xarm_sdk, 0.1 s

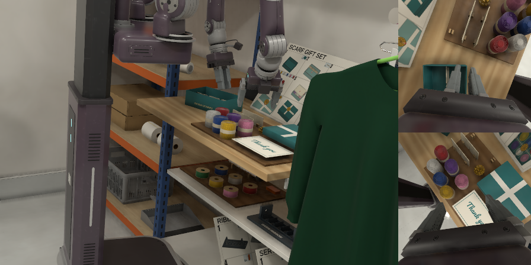R 310 -297 148, 13 47 -87, 97 -25 1, 94. L 354 52 112, 14 -34 -93, -93 -37 -1, 22. Base. Camera -484 -1800 568, 36 88 -30, 93 -35 10
right.set_servo_cartesian([310.1, -297.3, 147.8, 179.6, -29.5, 75.6])
right.set_gripper_position(850)
left.set_servo_cartesian([353.9, 52.5, 111.6, -179.7, -21.5, -68.7])
left.set_gripper_position(195)
base.move(0.0, 0.0, 0.0)

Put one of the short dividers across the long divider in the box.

right.set_servo_cartesian([310.0, -297.3, 147.9, 179.5, -29.5, 75.6])
left.set_servo_cartesian([358.8, -0.8, 111.8, -179.8, -22.0, -72.7])
